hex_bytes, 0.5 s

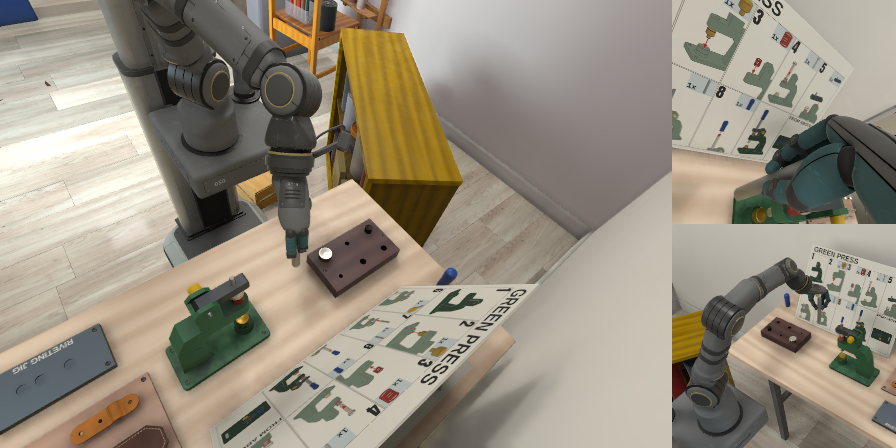R -7 444 290, 1 100 0, 4 0 -100, 5, tips 13 30 105, 20 46 105, 6 50 106. Base. Camera 672, 10 80 60, 99 -12 0

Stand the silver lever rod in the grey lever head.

48C9BF63C8087F2733FFF800800800800800800800800800800800800
